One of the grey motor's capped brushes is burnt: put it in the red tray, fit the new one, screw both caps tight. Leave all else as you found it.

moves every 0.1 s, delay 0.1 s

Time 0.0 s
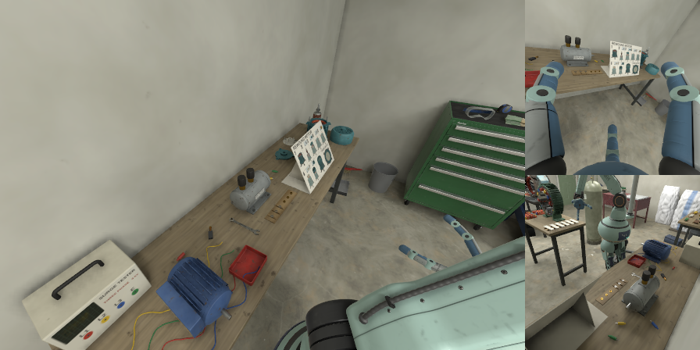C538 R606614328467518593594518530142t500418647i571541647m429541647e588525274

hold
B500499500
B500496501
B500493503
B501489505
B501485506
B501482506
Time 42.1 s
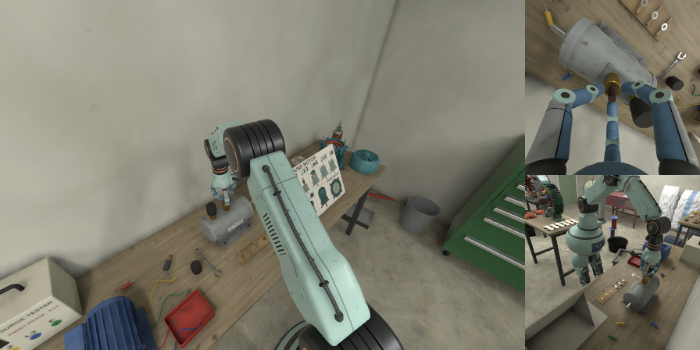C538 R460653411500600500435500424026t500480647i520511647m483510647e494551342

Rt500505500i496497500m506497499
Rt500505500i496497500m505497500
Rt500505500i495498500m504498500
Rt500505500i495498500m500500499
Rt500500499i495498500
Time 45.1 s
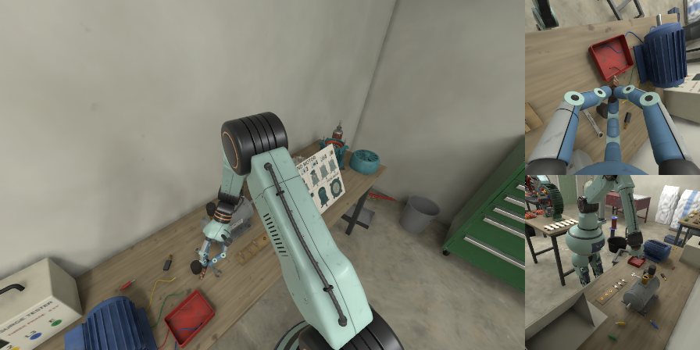C538 R450665344464575444407469519006t500490646i509506646m489507646e494545337

R478516448495510507500i488495494
R482524459496508505500
R488530472497505504500
R494527486
R498519496500501501500
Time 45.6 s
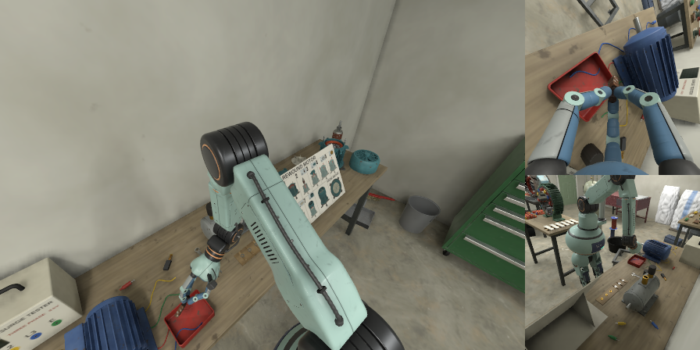C538 R439676320447565445415462537006t500490646i508506646m489508646e484551336

R500510499
hold
hold
hold
R499506503500498500500
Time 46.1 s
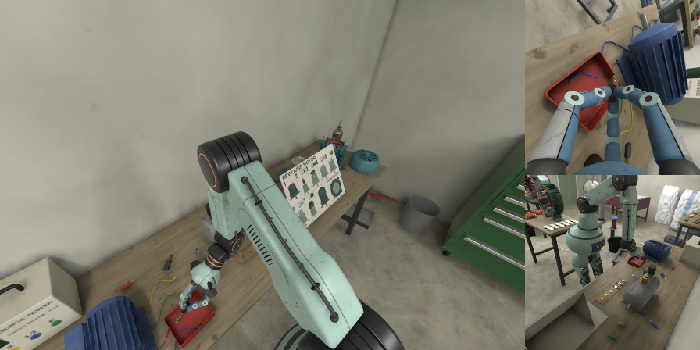C538 R439681319446565446416462538006t500490646i508506646m489508646e482555337

R499512505500496500500
R499516504
R499516501
R500514500
R500510500
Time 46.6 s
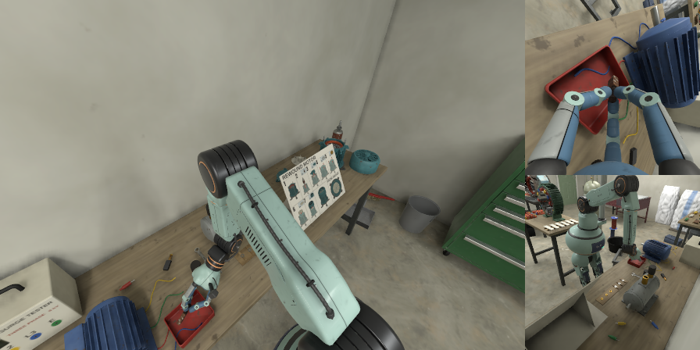C538 R438688320448564444414462535006t500490646i508506646m489508646e481562340

R500505500t501511494i489495494
R500502500
hold
hold
Rt501508496i492497496m511493494
Rt500503499i497499499m504498498
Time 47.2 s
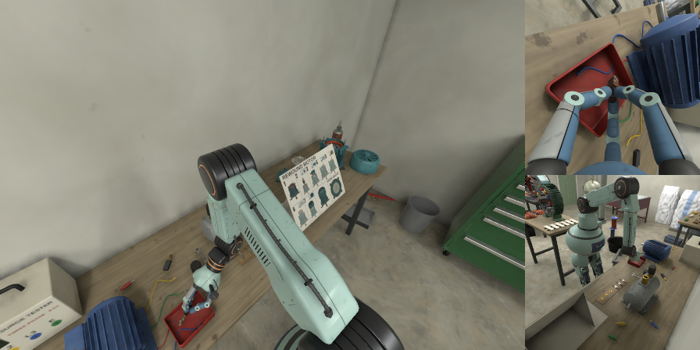C538 R438690320448565444414462535006t500490646i508506646m489508646e480564341

Rt500499500i501500500m499500500
Rt500497500i503501500m497501500
Rt500495500i504502500m496502500
Rt500488500i510506500m491505500
Rt500490500i509504500m493503500
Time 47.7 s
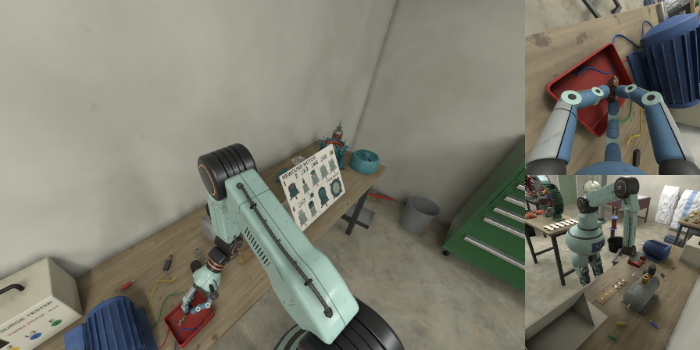C538 R438690320448565444414462535015t500485646i512508646m486510647e480564341

Rt500494500m496501500
hold
hold
hold
hold
R500493500t500492500i507504500m493504500
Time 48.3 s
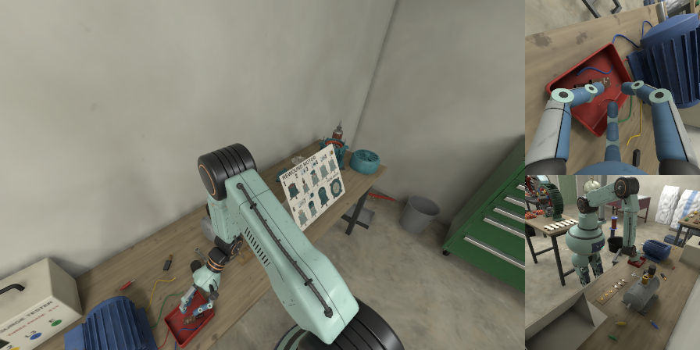C538 R438690320448565444414462535030t500477646i520511646m480512647e480564341

R500484500
R499470501500500499500
R496461505499502497500
R486466516498507489500
R475480528497513481500
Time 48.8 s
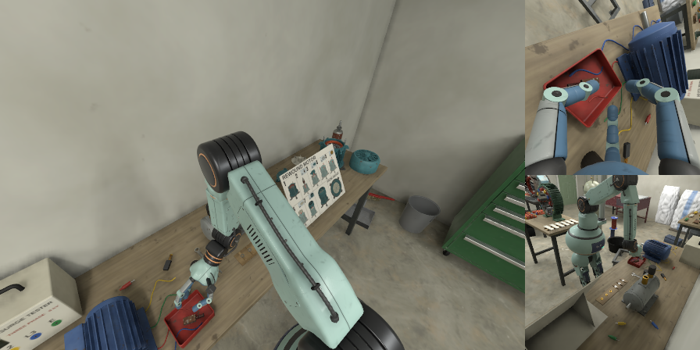C538 R438678321449566444414464536045t500469647i526515646m474515647e483553336

R470495533497517476500
R471505532498519474500
R473507530499522474500
R475506527500524475500
R477503525502524476500
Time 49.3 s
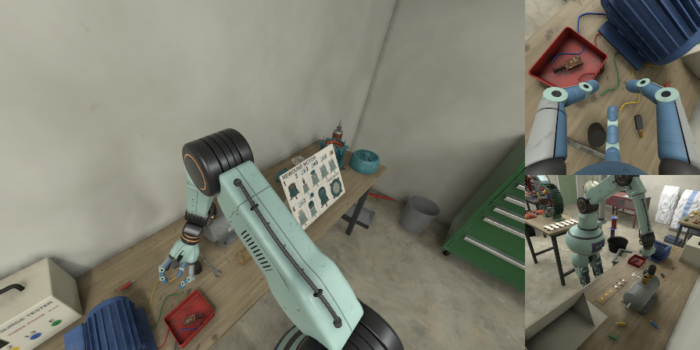C538 R424675338465582454423503564046t500469646i527515646m473516647e478551330

R478502524503524477500
R476500526504525478500
R474500528505526479500
R472501531506526480500
R470506533507526481500
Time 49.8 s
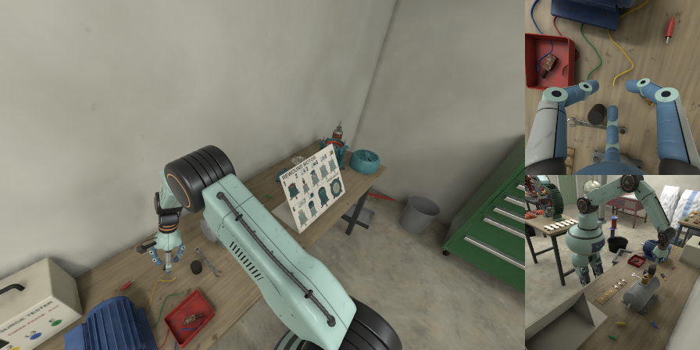C538 R411676353486594470465524591046t500469646i527515646m473516647e469560328

R475519527506520486500
R483531518504513492500
R492529509503506496500
R498520503
R500510500
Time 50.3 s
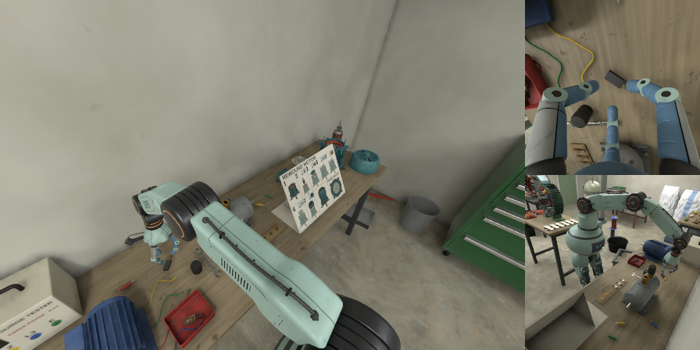C538 R401686365501598480500520598046t500469646i527515646m473516647e460584330

hold
hold
hold
Rt500490500i495497500m505497500
hold
